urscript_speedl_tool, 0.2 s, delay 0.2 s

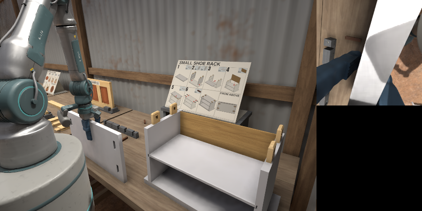R -352 427 798, 0 100 0, -66 0 -75, 18. Base. Camera 1361, -2 33 94, 100 5 0

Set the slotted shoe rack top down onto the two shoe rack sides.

speedl(in_tool([-0.003, -0.002, -0.079, 0.00, 0.00, 0.00]), a=5)
rq_move(255)
set_base([0.000, 0.000, 0.00])
